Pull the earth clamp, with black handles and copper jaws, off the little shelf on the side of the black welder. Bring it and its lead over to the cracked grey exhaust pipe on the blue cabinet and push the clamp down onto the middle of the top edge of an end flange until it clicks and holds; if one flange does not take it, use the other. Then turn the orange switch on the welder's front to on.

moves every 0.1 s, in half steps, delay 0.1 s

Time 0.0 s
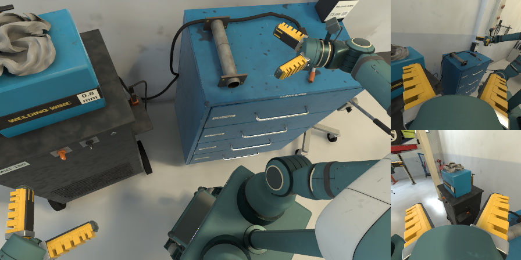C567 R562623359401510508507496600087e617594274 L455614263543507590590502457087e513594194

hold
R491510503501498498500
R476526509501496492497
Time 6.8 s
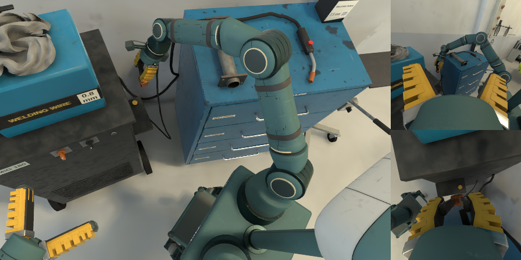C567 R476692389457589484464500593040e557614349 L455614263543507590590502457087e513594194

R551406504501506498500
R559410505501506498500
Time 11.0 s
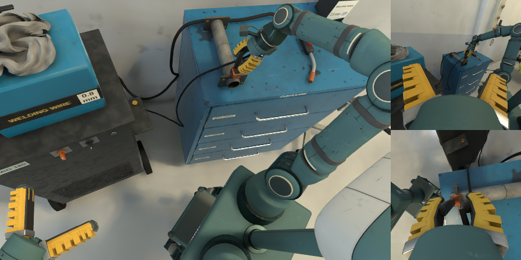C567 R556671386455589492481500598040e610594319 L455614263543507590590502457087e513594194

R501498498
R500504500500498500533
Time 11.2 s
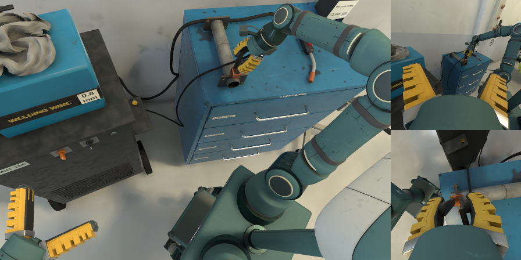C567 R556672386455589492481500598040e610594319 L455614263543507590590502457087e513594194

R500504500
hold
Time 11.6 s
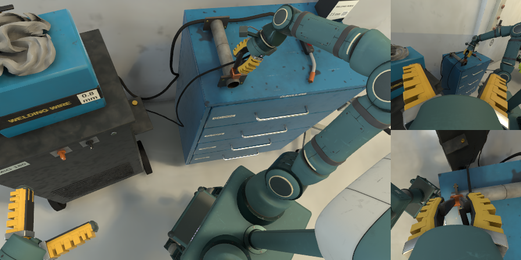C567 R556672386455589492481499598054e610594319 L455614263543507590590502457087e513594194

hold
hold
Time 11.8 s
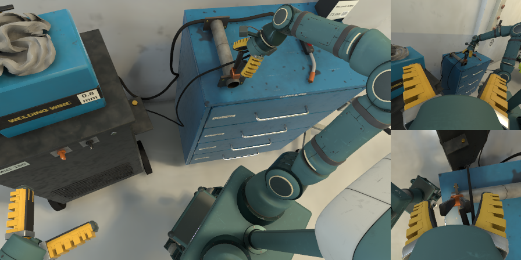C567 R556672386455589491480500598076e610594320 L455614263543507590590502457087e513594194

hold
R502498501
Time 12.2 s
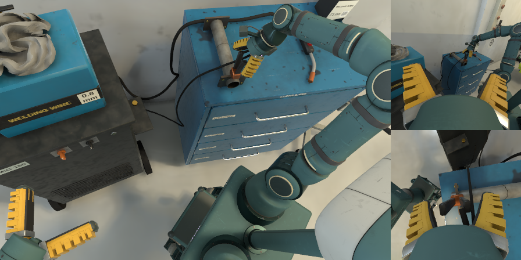C567 R556671386455589491480500598076e610594319 L455614263543507590590502457087e513594194

R532436506
R535428507
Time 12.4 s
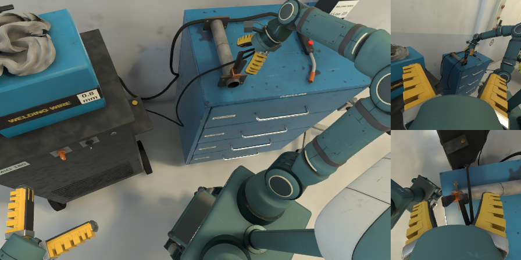C567 R561662386455589491480500598076e612594317 L455614263543507590590502457087e513594194

R537424508
R537428508
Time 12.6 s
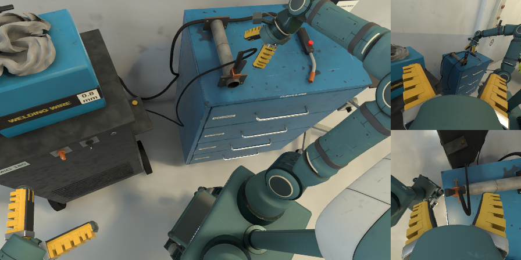C567 R564656387455589491480500598076e615594314 L455614263543507590590502457087e513594194

R532436506
R526450504
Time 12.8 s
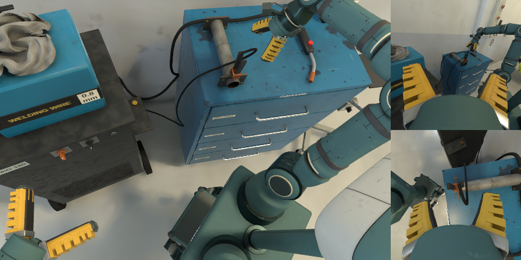C567 R567649388455589491481500598076e616594313 L455614263543507590590502457087e513594194

R514474502
hold
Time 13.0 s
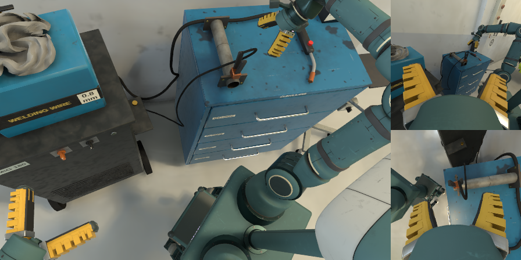C567 R569645388455589491480500598076e616594312 L455614263543507590590502457087e513594194

hold
hold
R500500500
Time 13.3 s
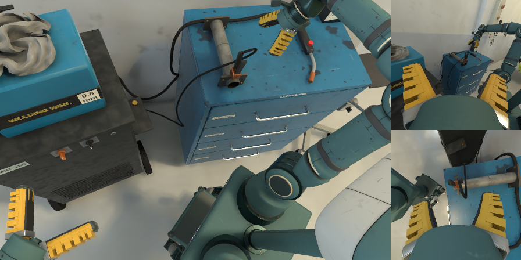C567 R569645388455589491480500598076e616594312 L455614263543507590590502457087e513594194

L497510503500498500497
L491530510500494500500
L482552515500488500491
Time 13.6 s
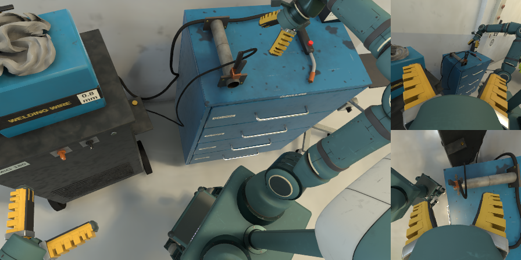C567 R569645388455589491480500598076e616594312 L455616264542507590591502458087e512594194

L477568520503484499500
L474582523503482499484
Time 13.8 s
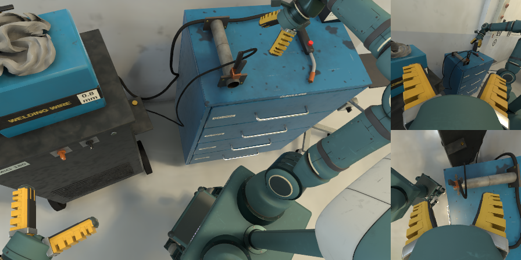C567 R569645388455589491480500598076e616594312 L452622266538507592593502462084e510595195

L470592528500480500500
L468594527500480500493
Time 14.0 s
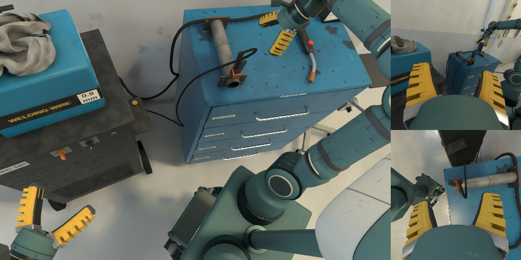C567 R569645388455589491480500598076e616594312 L450631268531505595595502468072e506595198

L468594527502478501500
L468594527502478501492
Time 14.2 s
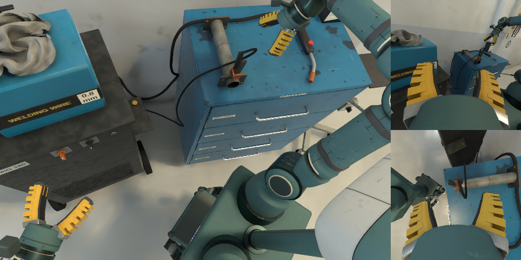C567 R569645388455589491480500598076e616594312 L446641271524505597597502476066e502597200

L468596527500478500500
L468598527501478498492
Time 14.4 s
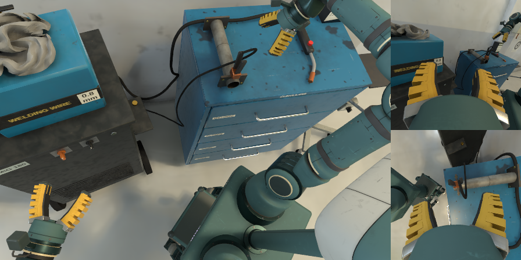C567 R569645388455589491480500598076e616594312 L443652274516504599599502483059e496599204

L468594527503480499500
L470596528502478501492
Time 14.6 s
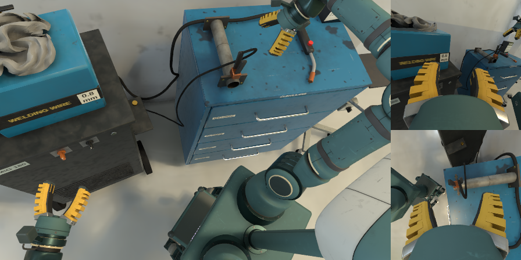C567 R569645388455589491480500598076e616594312 L439662277509503600600502491052e489602207

L467596529500478500500
L470594528501478498494
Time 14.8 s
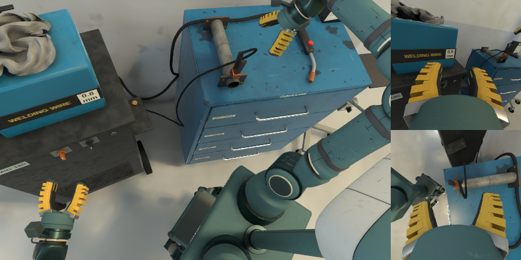C567 R569645388455589491480500598076e616594312 L436672280501503600600502499046e483607212

L468596527501478498500
L468598527502478501500
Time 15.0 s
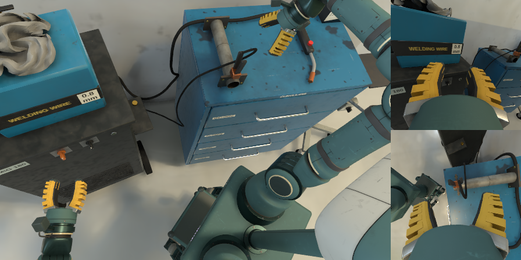C567 R569645388455589491480500598076e616594312 L432682283493502600600501507041e476612216

L468594527502478501500e442562548
L470596528500478500500
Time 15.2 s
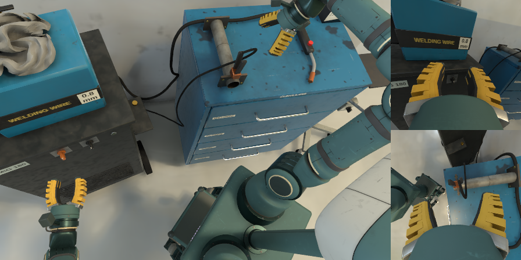C567 R569645388455589491480500598076e616594312 L429693286486502599599501514041e469619221

L469594530500478500500
L468596527503478499500
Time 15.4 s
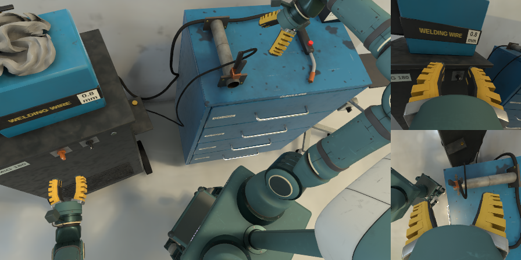C567 R569645388455589491480500598076e616594312 L426703290478502598598501522041e464627225

L468594527503478499500
L470590526502480501500
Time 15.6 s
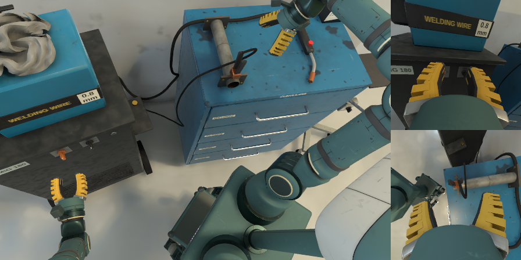C567 R569645388455589491480500598076e616594312 L422713292471501596596500529041e459636229

L472586527500482500500
L474570521501486498500
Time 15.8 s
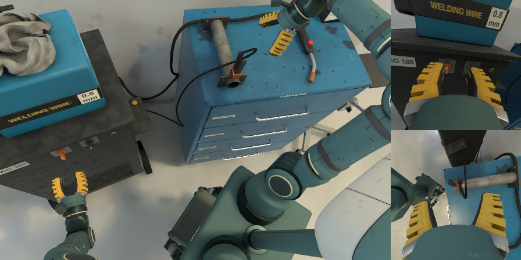C567 R569645388455589491480500598076e616594312 L419723295464500593593501536041e455644232

L480558517e485554527
L488538511
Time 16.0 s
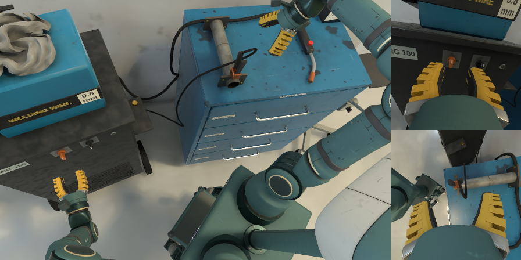C567 R569645388455589491480500598076e616594312 L416731298460500592592500540041e453651235

R500500500
L499502502
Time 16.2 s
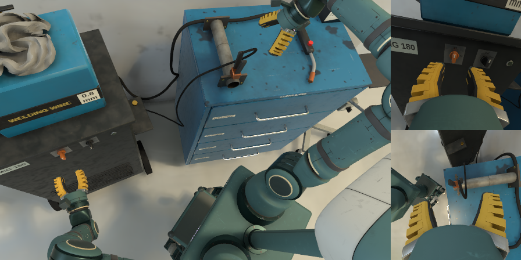C567 R569645388455589491480500598076e616594312 L415734298460500592592500540041e453653236

hold
hold
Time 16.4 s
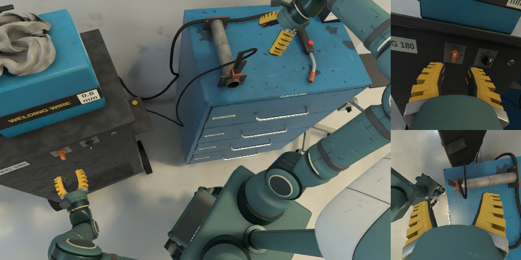C567 R569645388455589491480500598076e616594312 L415734298460500592592500540041e453653236

L487500521
L475498544
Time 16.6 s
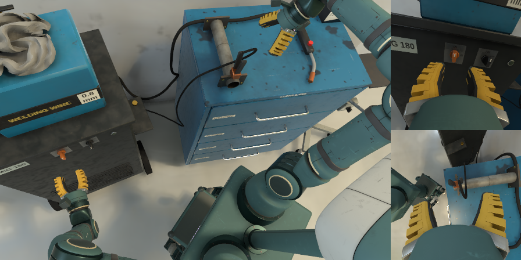C567 R569645388455589491480500598076e616594312 L415734299460500591591500540041e453653237

L470498560
L472500558500498500500
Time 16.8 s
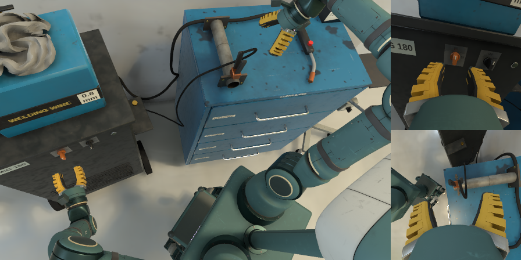C567 R569645388455589491480500598076e616594312 L412733305460500592592500540041e453655240

L474500553
L480500542
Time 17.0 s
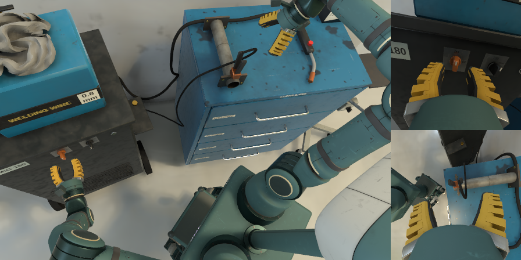C567 R569645388455589491480500598076e616594312 L409733311459500591591500541041e453657242

L490500524
hold
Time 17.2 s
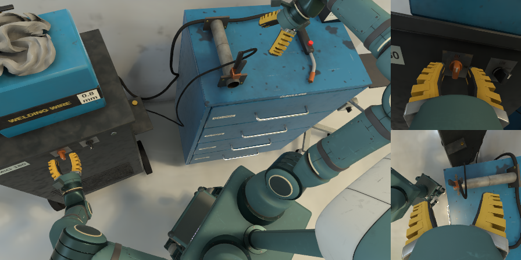C567 R569645388455589491480500598076e616594312 L407733315459500591591500541041e453658244

hold
L501500498500500500460
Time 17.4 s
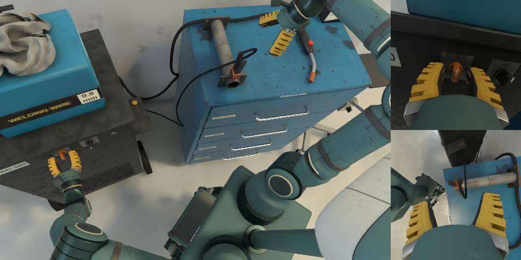C567 R569645388455589491480500598076e616594312 L407733315459500591591500541041e453658244

L500500500500500500460
L500500500500500500460
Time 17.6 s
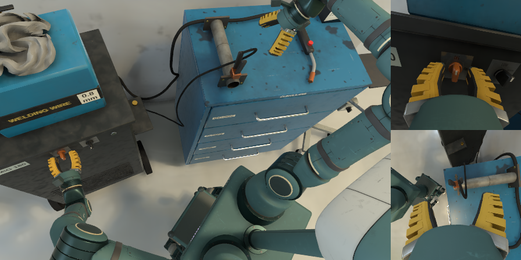C567 R569645388455589491480500598076e616594312 L407733315459500591591500541041e453658244

hold
L500500500500500500477
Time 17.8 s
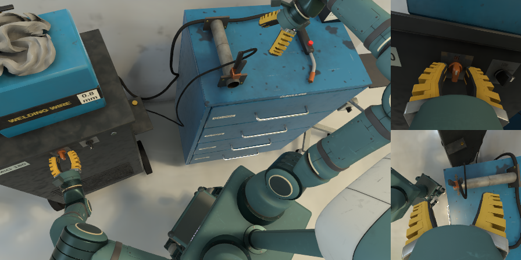C567 R569645388455589491480500598076e616594312 L407733315459500591591500541012e453658244

hold
R499500502
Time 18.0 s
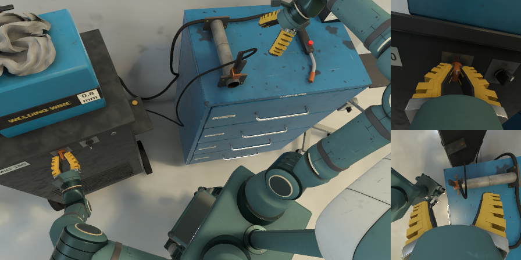C567 R569645388455589491480500598076e616594312 L407733315459500591591500541008e453658244

hold
hold
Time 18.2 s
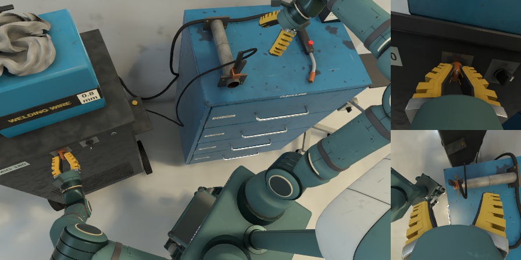C567 R569645388455589491480500598076e616594312 L407733315459500591591500541008e453658244

L499500504486500529500
L499500504472500558500
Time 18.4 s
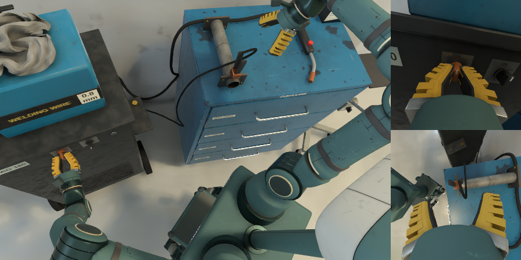C567 R569645388455589491480500598076e616594312 L407733315459500591591508541008e454657244

L499500504463500580500e515496543
L499500504457500593500
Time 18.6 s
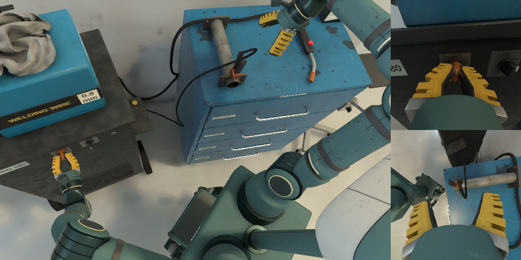C567 R569645388455589491480500598076e616594312 L407733314459500591584538538008e455657248

L499500504454500601500
L499500504455500599500
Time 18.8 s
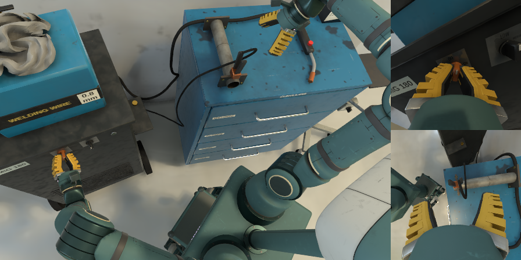C567 R569645388455589491480500598076e616594312 L407733314459500591564571529008e457656253

L501500504457500593500e524500550
L501500504462500584500
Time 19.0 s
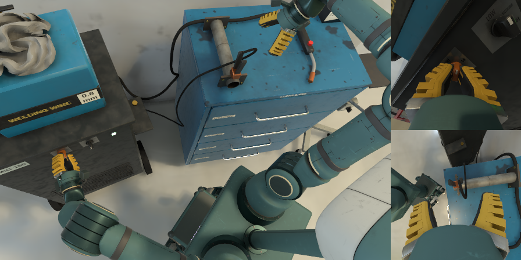C567 R569645388455589491480500598076e616594312 L407733314459500591536592516008e459656258

L501500504469500568500
L501500504477500551500
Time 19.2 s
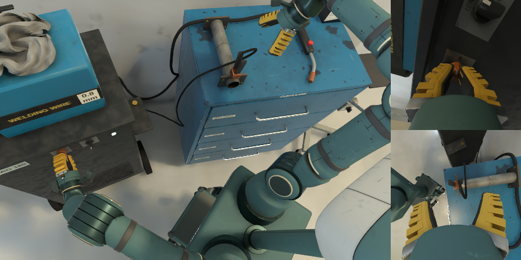C567 R569645388455589491480500598076e616594312 L407733314459500591511599505008e461657261

L501500504486500529500
hold
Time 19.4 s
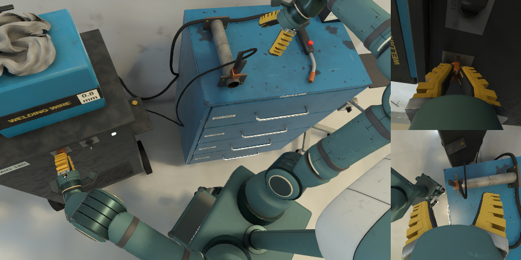C567 R569645388455589491480500598076e616594312 L407733314459500591499600500008e462657263

hold
L501500504499502502534
hold
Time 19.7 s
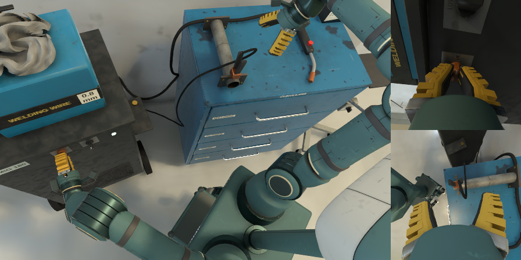C567 R569645388455589491480500598076e616594312 L407733314459500591499600500008e462657263

hold
hold
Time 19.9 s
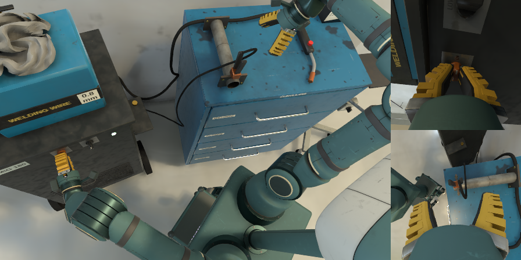C567 R569645388455589491480500598076e616594312 L407733314459500591499600500008e462657263

hold
hold
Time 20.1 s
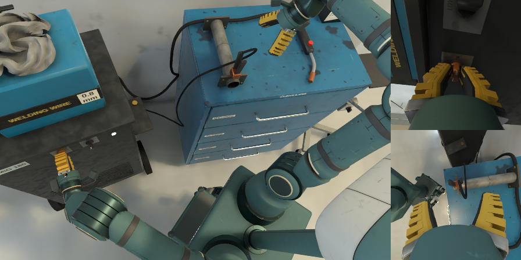C567 R569645388455589491480500598076e616594312 L407733315459500591499600500037e462657263

L501500496
L509500480
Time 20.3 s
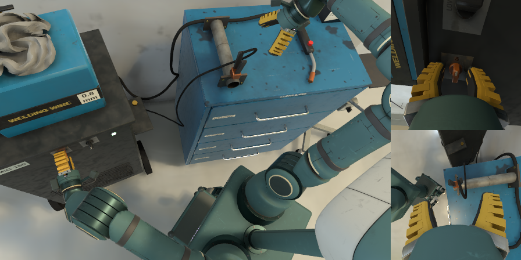C567 R569645388455589491480500598076e616594312 L407733315459500591499600500041e462657263

L518500459
L525500443e496486486
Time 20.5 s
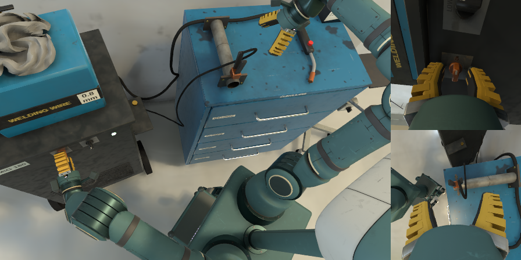C567 R569645388455589491480500598076e616594312 L409733311459500591499600499041e462656261

L531500432e495486484
L532500428500500500500e492488479
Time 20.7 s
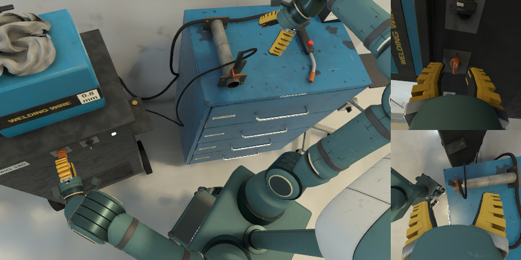C567 R569645388455589491480500598076e616594312 L411733306459500591499600499041e461654260

L529500432e491490476
L526502439e492492479
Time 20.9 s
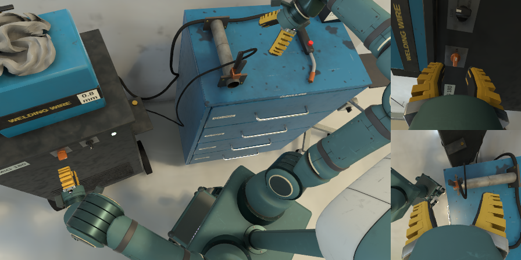C567 R569645388455589491480500598076e616594312 L415733296459500591499600499041e460653257

L521500454e494496485
L511500474
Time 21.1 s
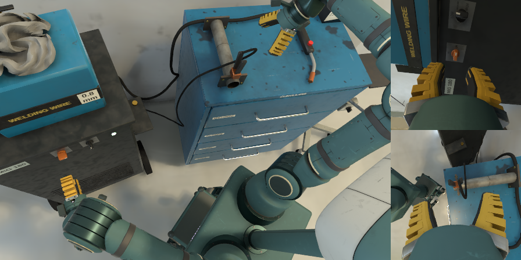C567 R569645388455589491480500598076e616594312 L417733292459500591499600499041e460652256

L503500491
hold
